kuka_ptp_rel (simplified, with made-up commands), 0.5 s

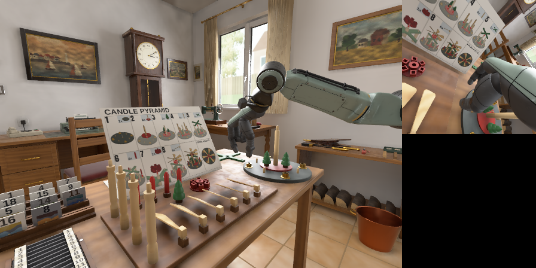R joints -56 9 103 -31 -89 41, 442 365 114, 1 -12 -99, 99 13 0, 29, tips 20 22 148, 20 89 150, 8 52 89, -14 48 79. Torso joints 696. Camera -105 724 273, 92 -35 -16, -35 -94 -1

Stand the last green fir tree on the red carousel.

PTP_REL {A1 -9.59, A2 8.41, A3 -13.46, A4 -3.38, A5 -1.34, A6 29.46}
GRIP(28.9)
